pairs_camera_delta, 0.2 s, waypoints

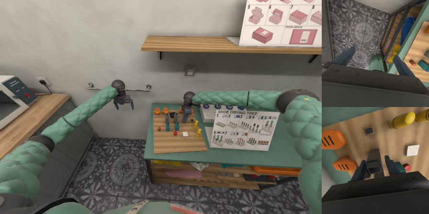R 210 79 959, 0 72 70, 6 70 -71, 53. L -285 9 892, 0 72 70, 100 0 0, 110. Base. Camera 1637, 0 -71 -70

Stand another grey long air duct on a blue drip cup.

R: position x=+0 y=+5 z=+5 rotation rx=+0.1 ry=+0.0 rz=+0.0 | L: position x=+0 y=+0 z=+0
